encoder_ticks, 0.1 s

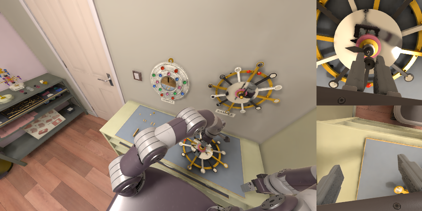R joints 40 18 29 116 0 17 -61, 292 -389 916, 0 0 -100, -34 94 0, 94. L joints -38 44 24 62 2 50 108, 446 -122 916, -4 0 -100, -95 32 3, 19. Torso joints 731. Base. Camera 16 27 1609, 65 29 -70, 41 -91 0
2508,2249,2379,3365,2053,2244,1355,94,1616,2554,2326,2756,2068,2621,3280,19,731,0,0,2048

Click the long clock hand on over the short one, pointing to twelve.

2517,2257,2378,3356,2060,2247,1340,94,1611,2564,2320,2746,2066,2629,3288,0,731,0,2,2048
